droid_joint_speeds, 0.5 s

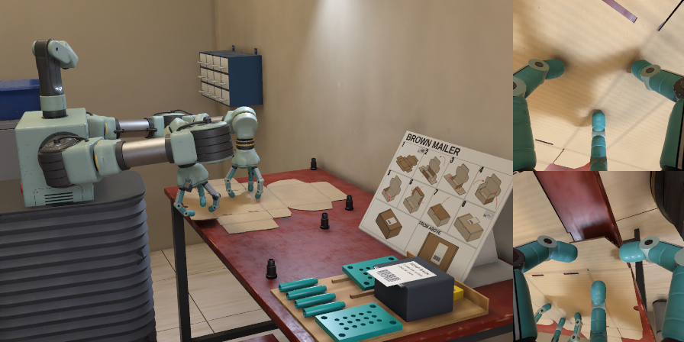R joints 99 25 -97 130 -131 101 121, 398 -62 45, 23 4 -97, -67 73 -13, 49, tips 0 -32 133, 28 16 133, -28 16 133. L joints 82 25 -76 75 -141 121 67, 587 156 17, 0 -1 -100, 50 87 -1, 81, tips 0 48 147, 42 -24 146, -42 -24 146. Torso joints 182. Base. Camera 122 -1682 604, 25 93 -26, 96 -27 -3

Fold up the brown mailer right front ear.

[0.07, -0.22, -0.31, 0.14, -0.35, -0.02, -0.06, 0.64, 0.000, 0.000, 0.000, 0.000, 0.000, 0.000, 0.001, 0.000, 0.002, 0.00, 0.00, 0.00, 0.00, 0.00, 0.00, 0.00, 0.39, 0.000, 0.002, 0.001, 0.000, 0.000, 0.000, -0.002, -0.001, 0.000, -0.001, 0.000, 0.000, 0.000]
